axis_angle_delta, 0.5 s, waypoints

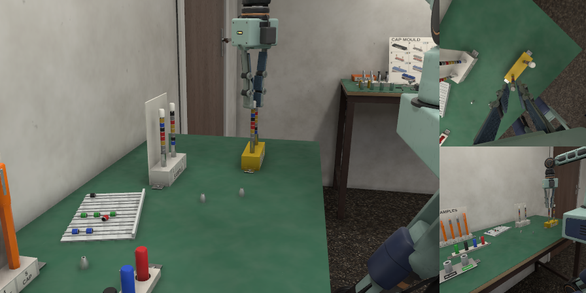R 396 -234 171, 0 0 -100, -62 -79 0, 21. Base. Camera 298 717 340, 18 -94 -29, -98 -18 0

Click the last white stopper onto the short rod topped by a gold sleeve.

position: -0.1 0.1 3.0; rotation: 0.17 -0.98 0.06 0.1; gripper: 5.0
base: 0.0 0.0 0.0
